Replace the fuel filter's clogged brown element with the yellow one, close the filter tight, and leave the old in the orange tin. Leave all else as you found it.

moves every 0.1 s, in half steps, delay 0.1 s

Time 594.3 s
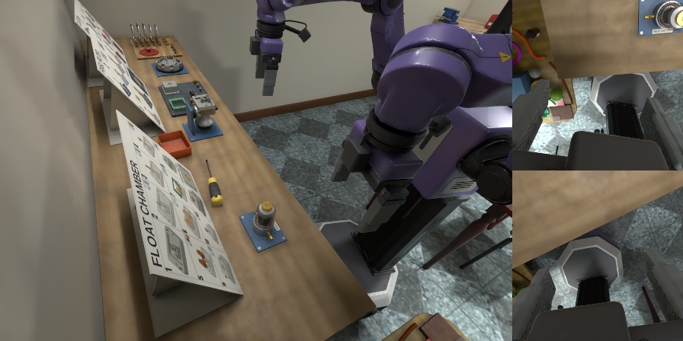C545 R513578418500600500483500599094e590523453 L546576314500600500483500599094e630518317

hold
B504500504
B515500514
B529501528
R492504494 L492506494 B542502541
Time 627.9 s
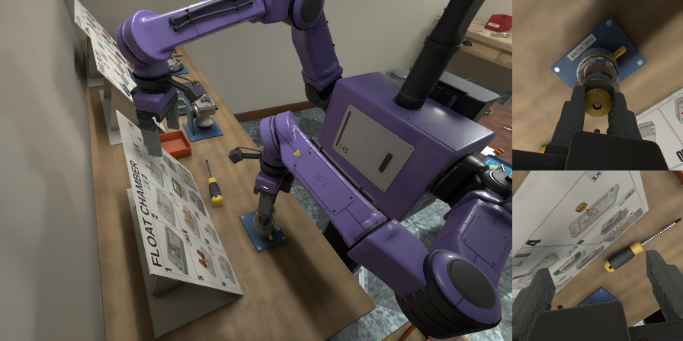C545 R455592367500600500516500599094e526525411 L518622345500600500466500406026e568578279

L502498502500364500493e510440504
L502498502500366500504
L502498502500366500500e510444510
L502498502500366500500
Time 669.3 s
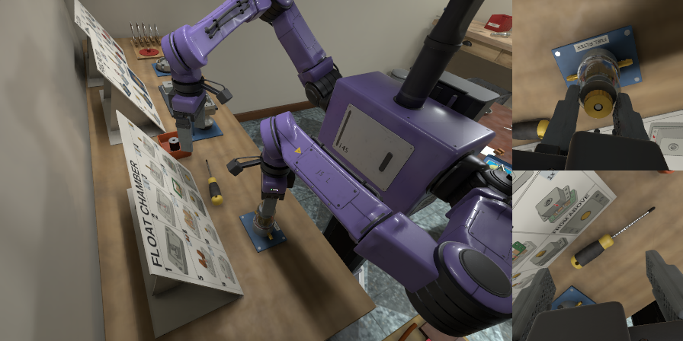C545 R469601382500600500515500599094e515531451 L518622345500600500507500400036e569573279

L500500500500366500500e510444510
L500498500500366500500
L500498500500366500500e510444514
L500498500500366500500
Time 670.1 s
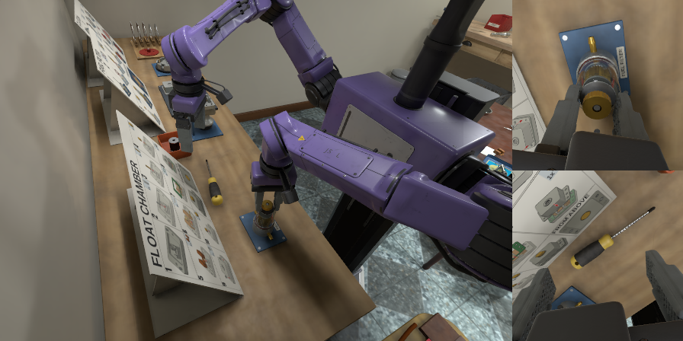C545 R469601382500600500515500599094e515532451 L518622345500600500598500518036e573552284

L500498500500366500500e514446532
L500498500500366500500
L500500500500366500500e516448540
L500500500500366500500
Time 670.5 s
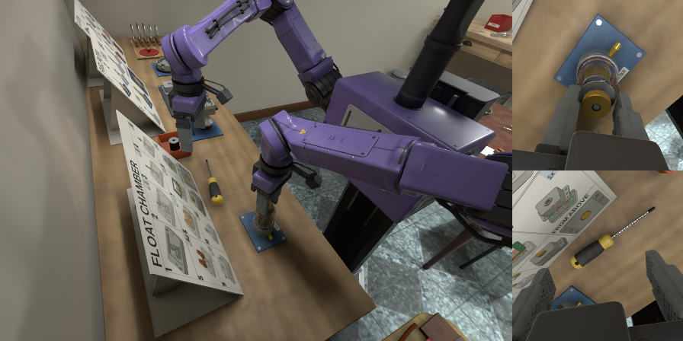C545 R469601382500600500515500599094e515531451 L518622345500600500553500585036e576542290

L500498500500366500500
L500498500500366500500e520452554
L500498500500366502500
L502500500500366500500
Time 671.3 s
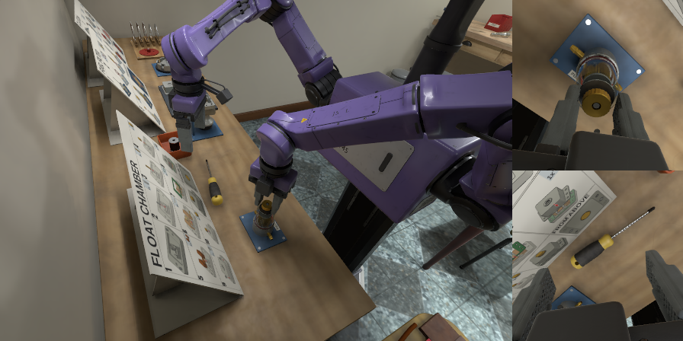C545 R469601382500600500515500599094e515532451 L518622345500600500410501544036e582525311

L500498500500374500500
L500500500500414500500
L500500500500458500500
hold
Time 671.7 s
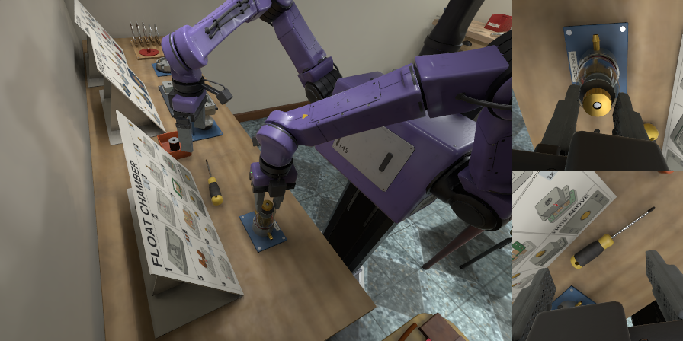C545 R469601382500600500515500599094e515532451 L518622345500600500403500477036e585521323

hold
hold
L500500500500548500484
L500500500500594500500e490512444
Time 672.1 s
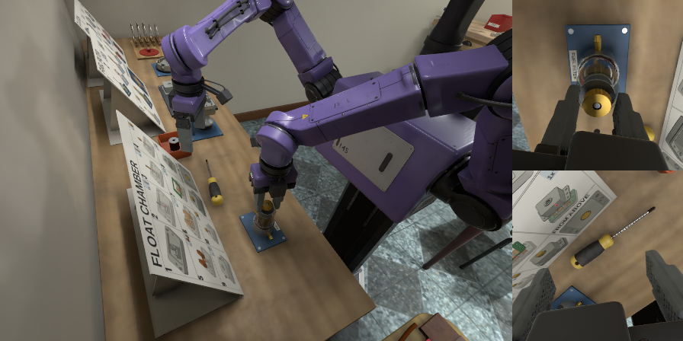C545 R469601382500600500515500599094e515532451 L518622345500600500403500476036e585521324

L500502500500626500500
L500502498500634500500
L500502500502634500500e484532422
L500502500502634500492
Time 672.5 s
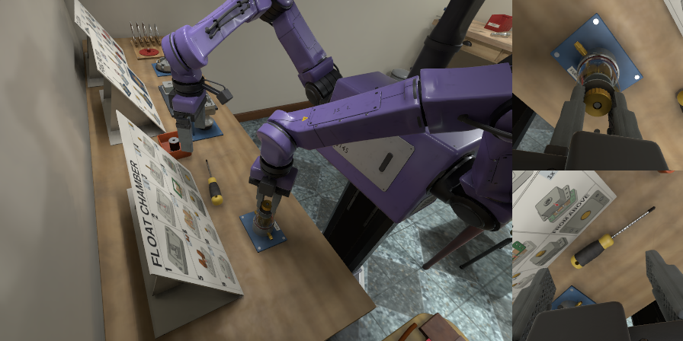C545 R469601382500600500515500599094e515532451 L518622345500600499413500549027e583524314

L500502500502634500500e482542424
L498502500502634500500
L498502500500634500500e480550434
L498502500500634500500
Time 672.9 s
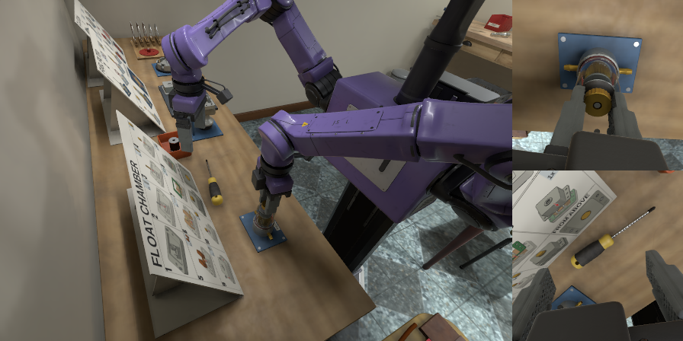C545 R469601382500600500515500599094e515532451 L518622345500600500478500597026e580531301

L498502502502634500500e482556442
L498502502502634500500
L498502502500634500500e482560454
L498502502500634500500
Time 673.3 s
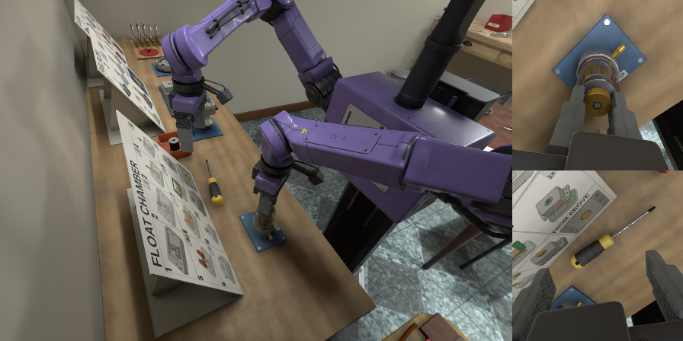C545 R469601382500600500515500599094e515532451 L518622345500600500557500582026e576540291

L498502502500634500500e482562462
L500502504502634500500
L500502504502636500500e484564470
L500502504502636498500
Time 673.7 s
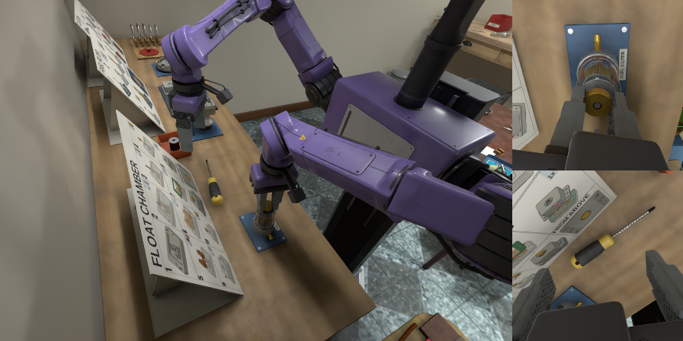C545 R469601382500600500515500599094e515531451 L518622345500600500599500513026e574550284

L500502504500634500500e486562480
L500502504500634500500
L502502504500634500500e488562484
L502502504500636498500
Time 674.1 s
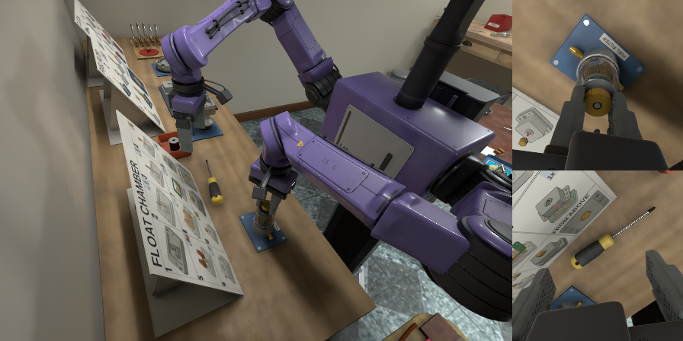C545 R469601382500600500515500599094e515532451 L518622345500600500576500435026e571560281

L502502504500634498500e488564490
L502502502500634498500
L502502502502634500500e490564496
L502502502502636500500
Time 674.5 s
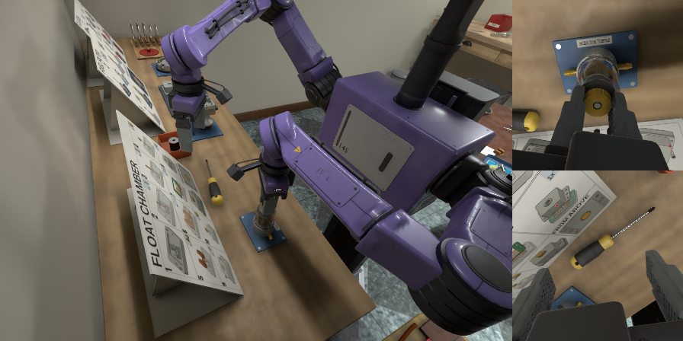C545 R469601382500600500516500599094e515531451 L518622345500600499503499400026e569571279

L502502502500636500500e490562504
L502502502500620500514
L502502500500542500510
L502500500502454500500e504484496
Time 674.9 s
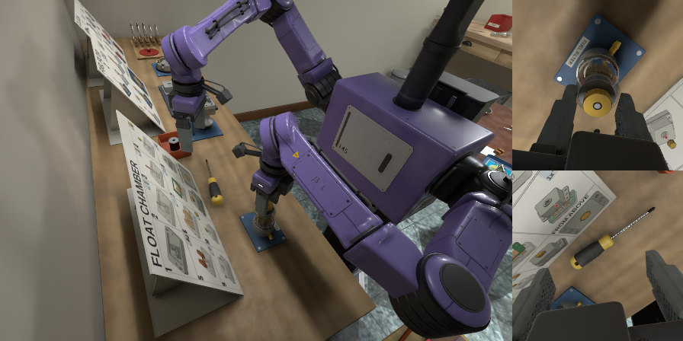C545 R469601382500600500515500599094e515532451 L518622345500600500432499427040e568581279

L502500500500390500500
L500500502500368500500e508446498
L500500500500364500500
L500498500502366500500e510446502
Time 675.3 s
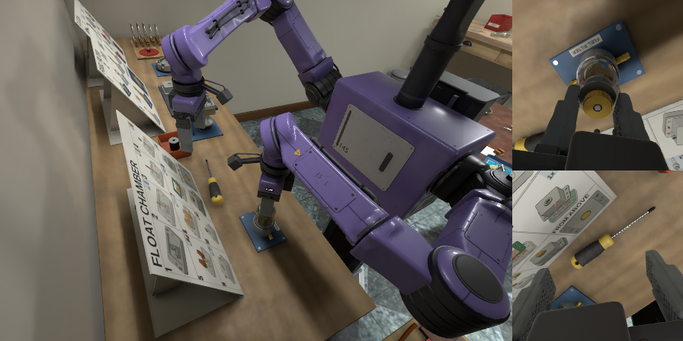C545 R469601382500600500515500599094e515531451 L518623345500600500487500401036e568575279

L500498500500366500500
L502498500500366500500e510446508
L500500500500366500500
L500500500500366500500e512446512
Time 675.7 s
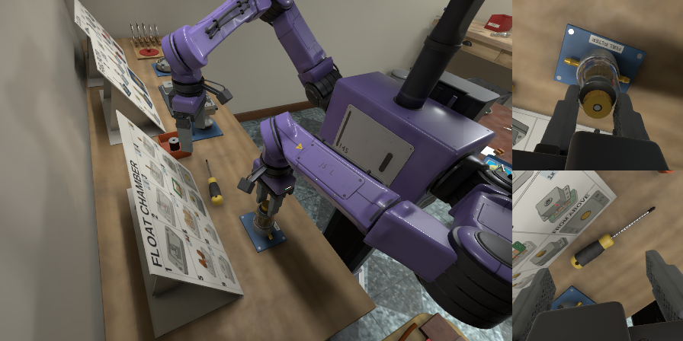C545 R469601382500600500515500599094e515532451 L518622345500600500565500424036e570565280

L500500500500366500500
L500498500500366500500e512444520
L500498500500366500500
L500498500500366500500e514446524
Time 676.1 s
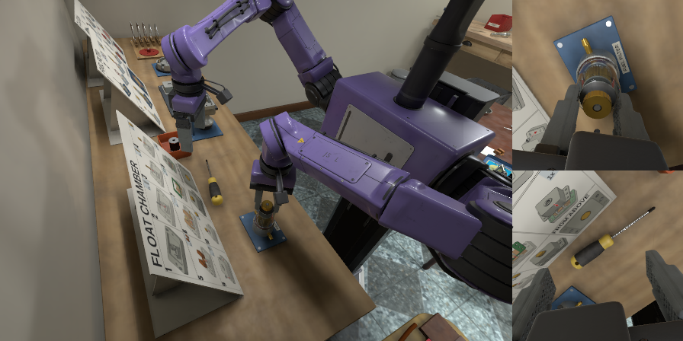C545 R469601382500600500515500599094e515532451 L518622345500600500600500497036e572555283

L500498500500366500500
L500500500500366500500
L502500500500366500500e516444538
L500500500500366500500
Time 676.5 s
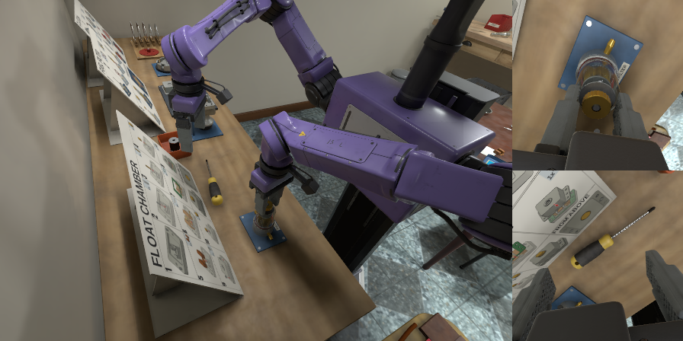C545 R469601382500600500515500599094e515532451 L518622345500600500569500572036e575544288

L500498500500366500500e516450542
L500498500500366500500
L500498500500366500500
L500500500500366500500e518454558
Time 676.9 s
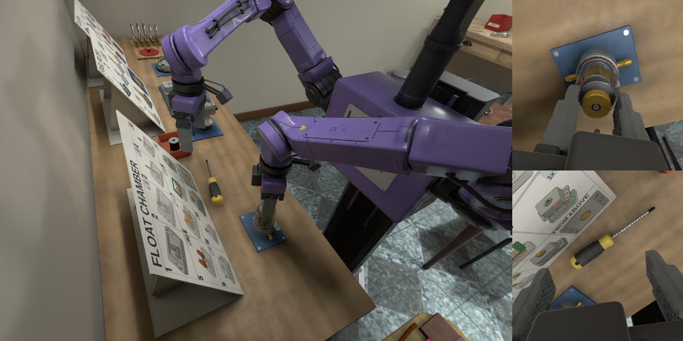C545 R469601382500600500515500599094e515531451 L518622345500600500493500600036e578535296

L500500500500366502500
L500500500500366502500e518464562
L500498500500366500500
L500498500500368500500
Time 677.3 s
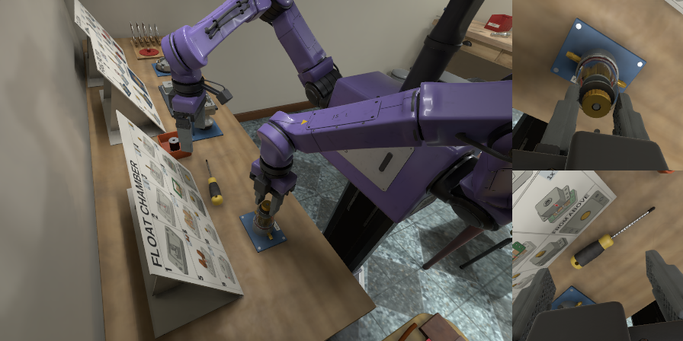C545 R469601382500600500515500599094e515531451 L518623345500600500421500561036e581527308

L500500500500368500500e516476572
L500500500500374500500
L500500500500412500500
L500498498500456500500
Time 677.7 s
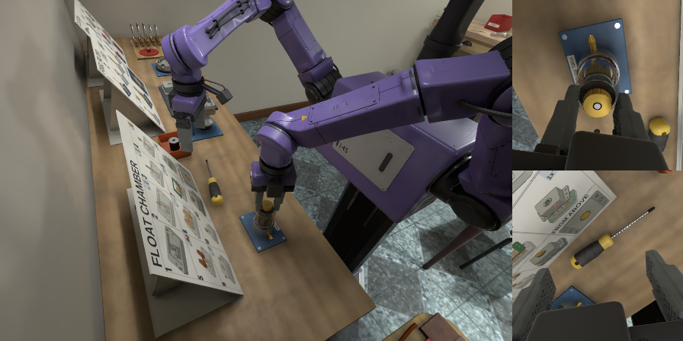C545 R469601382500600500515500599094e515532451 L518622345500600500401500486036e584522321

hold
hold
hold
L500500500500548500483
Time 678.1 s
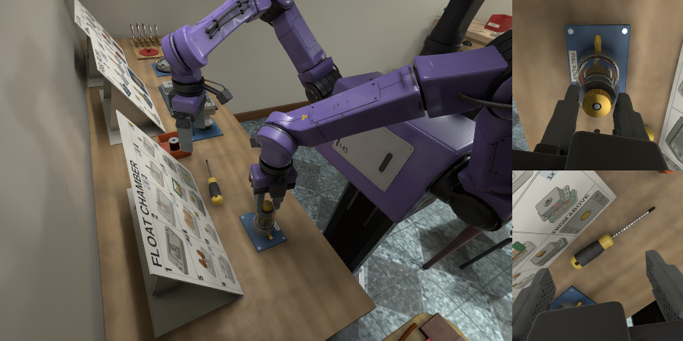C545 R469601382500600500515500599094e515532451 L518622345500600500403500475036e585522324

L502500500500594500500e490512444
L500502500500626500500
L500502500502634500500
L500502500502636500492e482532422
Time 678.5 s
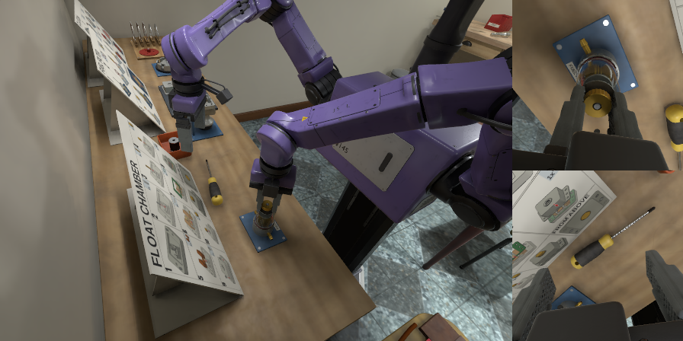C545 R469601382500600500515500599094e515532451 L518622345500600499404500529027e583523317

L500502500502636500500
L500502500502634500500e482544424
L500502500500634500500
L500502500500634500500e480552434
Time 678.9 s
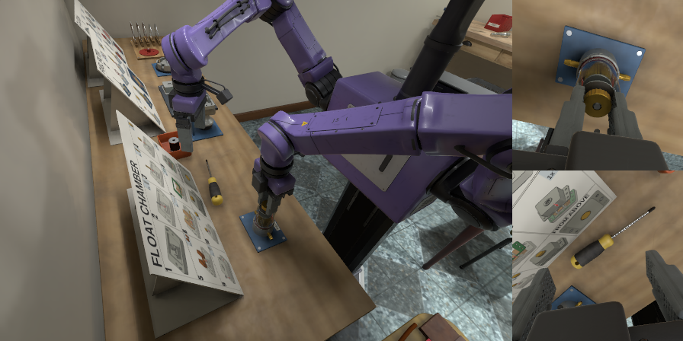C545 R469601382500600500515500599094e515532451 L518622345500600500458500591027e580529304

L500502502500634500500
L500502502500634500500
L500502502500634498500e482558450
L500502502500634498500
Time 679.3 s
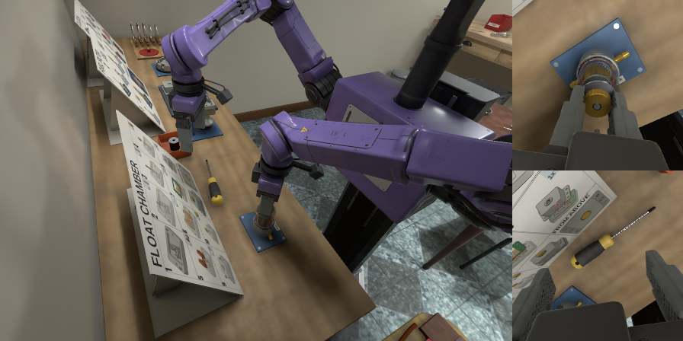C545 R469601382500600500515500599094e515531451 L518622345500600500539500592027e577537293

L500502502500634498500
L500502502502634500500e484560464
L500502502502634500500
L500502502502636500500e486564468
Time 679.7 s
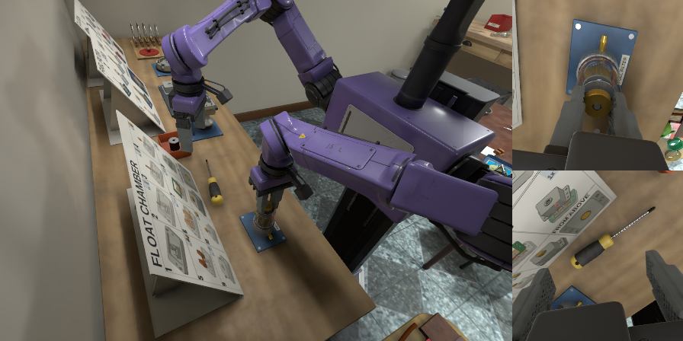C545 R469601382500600500515500599094e515532451 L518622345500600499594500533027e574547286

L500502502502636500500
L500502502500634498500e486564478
L500502502500634498500
L500502502500634500500e486564486
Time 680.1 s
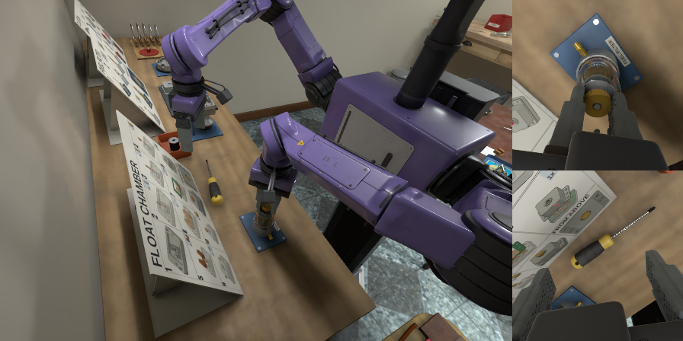C545 R469601382500600500515500599094e515532451 L518622345500600500588500452027e572558281

L502502502502634500500
L502502502500634500500e488562492
L502502502500636500500
L502502502500636500500e490564496
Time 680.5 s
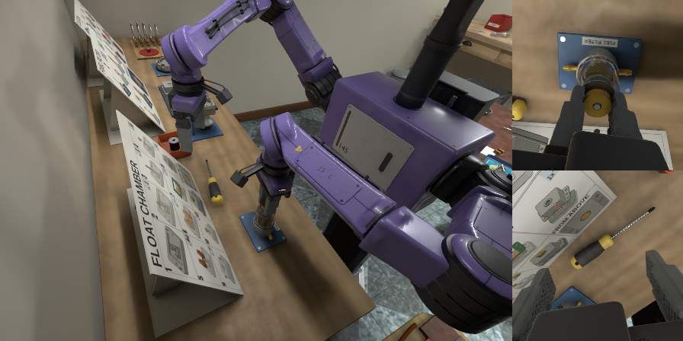C545 R469601382500600500515500599094e515532451 L518622345500600500524500403027e570568279

L502502502500634498500
L502502502500634498500e490560504
L502502502500620498514
L502502500500542500509
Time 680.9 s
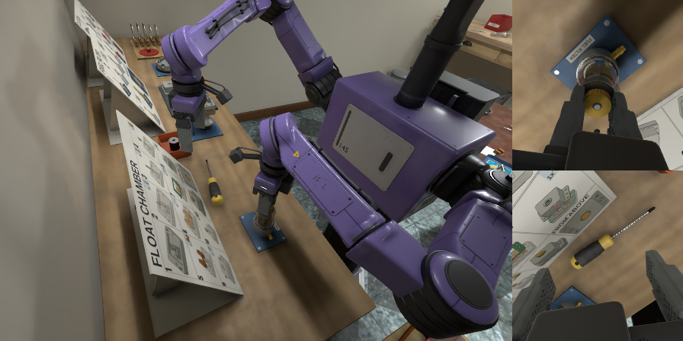C545 R469601382500600500515500599094e514531451 L518622345500600499444500417027e568579279

L500502500500454500500e504484496
L500500500500390500500
L500498502502370500500e508448498
L500498500500366500500
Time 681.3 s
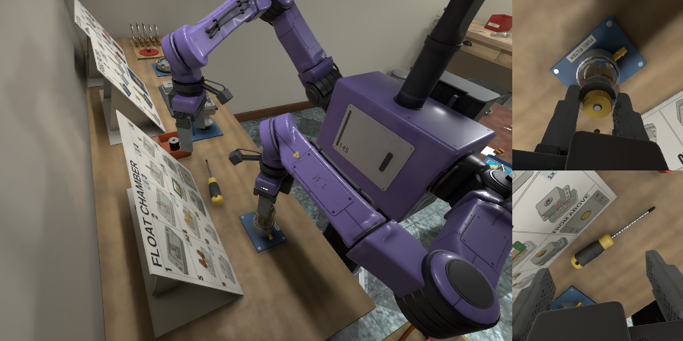C545 R469601382500600500515500599094e515531451 L518623345500600500466500406036e568578279

L500498500500366500500e510446502
L500498500500364500500
L502500502500364500500e510448506
L502500500500366500500
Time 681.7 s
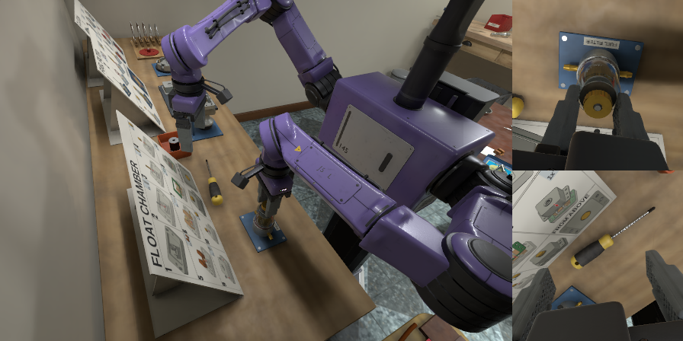C545 R469601382500600500515500599094e515532451 L518623345500600500548500412036e570568279

L500500500500366500500e510448512
L500498498500366500500
L500498500500366500500
L500498500500366500500e514442524
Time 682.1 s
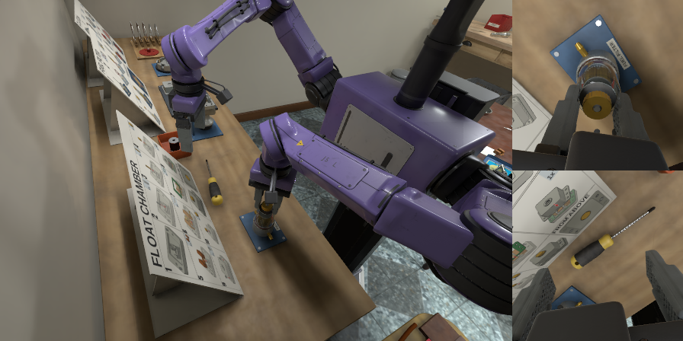C545 R469601382500600500515500599094e515531451 L518623345500600500597500477036e572558281

L500500500500366500500
L500500500500366500500e512448528
L500498500500366500500
L502498500500366500500e514446536
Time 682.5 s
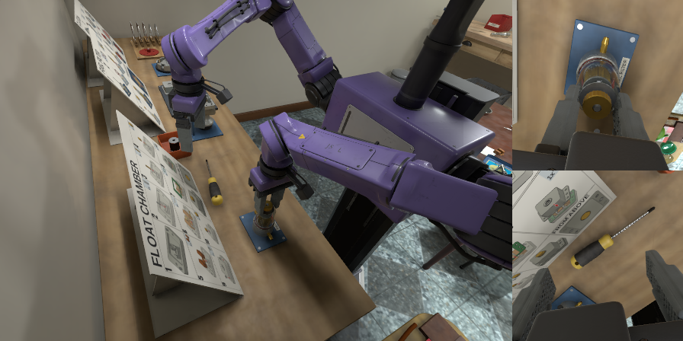C545 R469601382500600500515500599094e515532451 L518623345500600500583500556036e574547286

L500500500500366500500
L500500500500366500500e516450546
L500500500500366500500
L500498500500366500500e518452552
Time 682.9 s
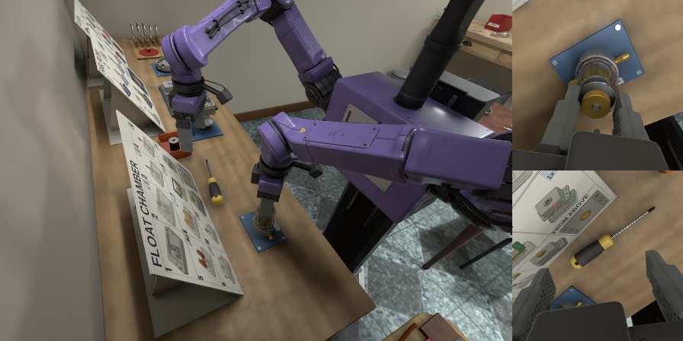C545 R469601382500600500515500599094e515532451 L518623345500600500513500599036e577537294

L500498500500366500500
L500498500500366500500
L500500500500366500500e518460564
L500500500500368500500
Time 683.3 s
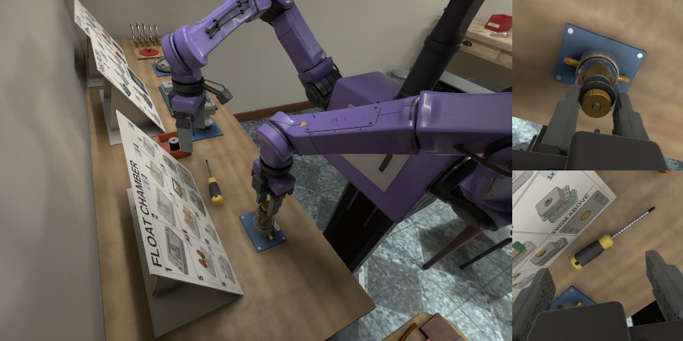C545 R469601382500600500515500599094e515532451 L518623345500600500435500576036e580529305

L500500500500368500500
L500500498500366500500e518474572
L500498498500374502500
L500498500500412502500
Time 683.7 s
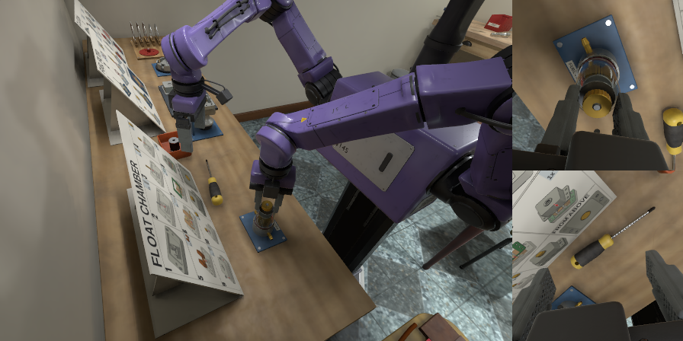C545 R469601382500600500515500599094e515531451 L518623345500600500400500503036e583523317

hold
hold
hold
hold
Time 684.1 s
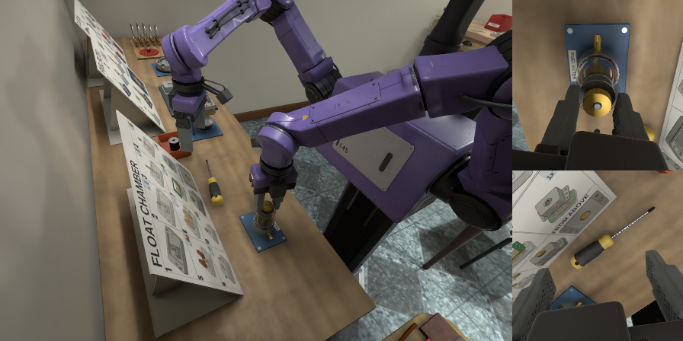C545 R469601382500600500515500599094e515532451 L518623345500600500403500475036e585521324

L502500500500546498484
L502500500500592498500e486514442
L500500500500626500500
L500500500500634500500
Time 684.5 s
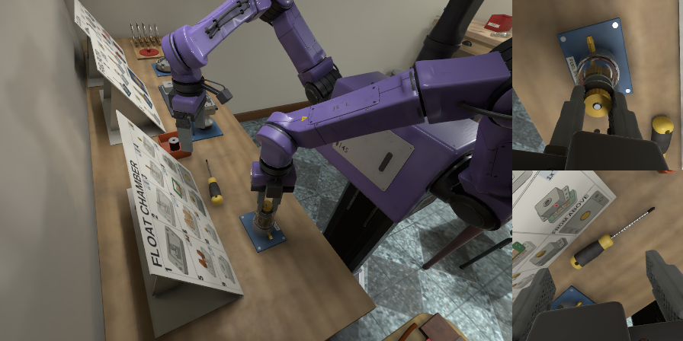C545 R469601382500600500515500599094e515532451 L518623345500600500400500509027e584522320

L500500500500636500492e482534424
L500502500500636500500
L500502500502634500500
L500502500502634498500e482548432
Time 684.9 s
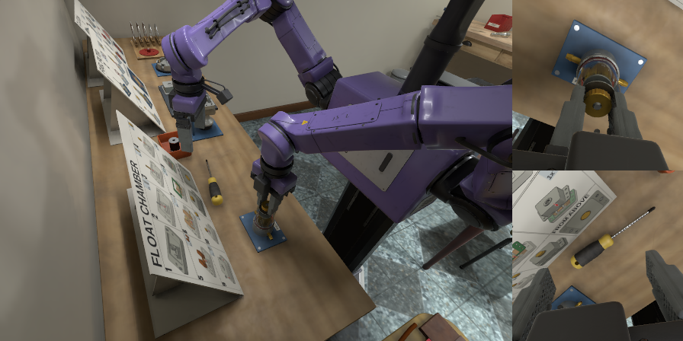C545 R469601382500600500515500599094e515532451 L518623345500600499440500580026e581527307

L500502500502634498500
L498502500500634500500e480556438
L498502502500634500500
L498502502500634500500e482558450
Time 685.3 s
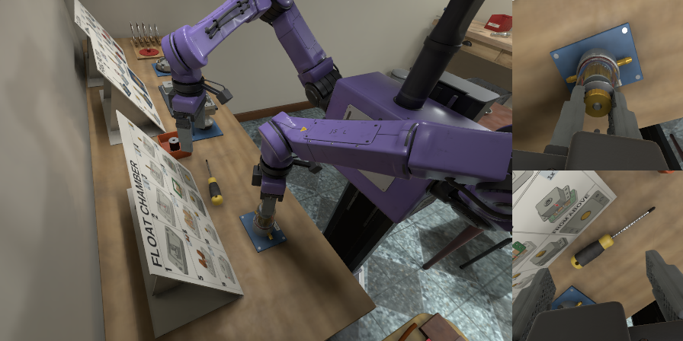C545 R469601382500600500515500599094e515532451 L518623345500600500519500598026e578536295

L500502502502634500500
L500502502502634500500e484560458
L500502502500634500500
L500502502500634500500e484560468
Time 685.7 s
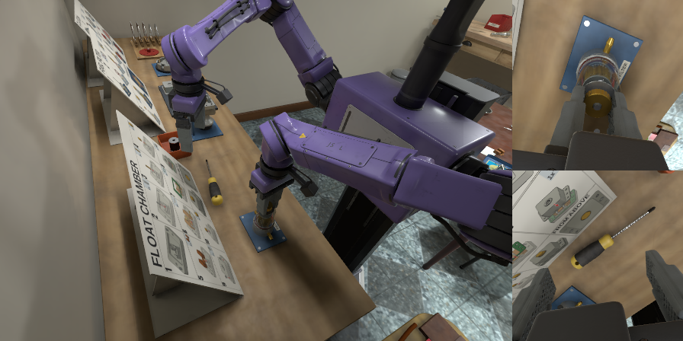C545 R469601382500600500515500599094e515532451 L518623345500600500586500552026e575546287

L500502502500634500500
L500502502500634500500e486564476
L500502502500634500500
L500502502500634500500e488564482
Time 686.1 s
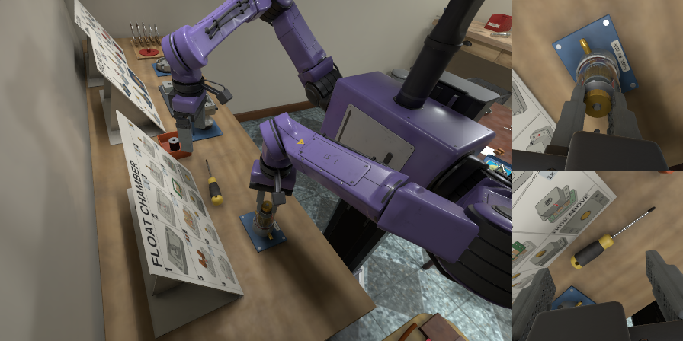C545 R469601382500600500515500599094e515531451 L518623345500600500596500471026e572556282

L500502502500634500504
L500502502502634498500e488562488
L502502502500636498500
L502502502500636498500e490560494
